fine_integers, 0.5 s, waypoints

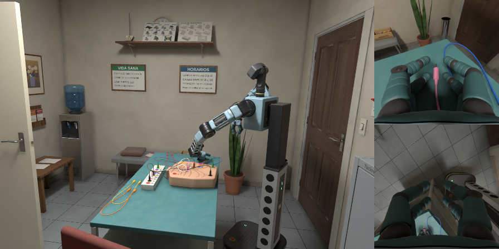R 373 -322 191, -2 -10 -99, -100 0 2, 24, tips 18 -20 131, 19 20 131, -19 20 131, -19 -20 131. L 457 58 29, 1 -91 -42, -100 -1 0, 24, tips 19 20 131, 19 -20 131, -19 -19 131, -19 20 131. Base. Camera -616 1716 693, 60 -77 -19, -79 -62 2
37253,-32153,19096,21589,-21656,877,2356,1828,-1964,13098,1857,2012,13117,-1857,2005,13134,-1857,-1964,13115,45706,5753,2912,15278,-15145,9848,2351,1851,1997,13083,1857,-1974,13108,-1857,-1943,13092,-1857,1974,13081,0,0,0

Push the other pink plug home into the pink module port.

37256,-32131,19102,21595,-21662,874,2322,1827,-1969,13095,1857,1989,13084,-1857,2033,13112,-1857,-1955,13120,45618,5824,3046,15224,-15082,9892,2383,1835,2046,13091,1857,-2027,13084,-1857,-2005,13062,-1857,2017,13052,-6,5,-1
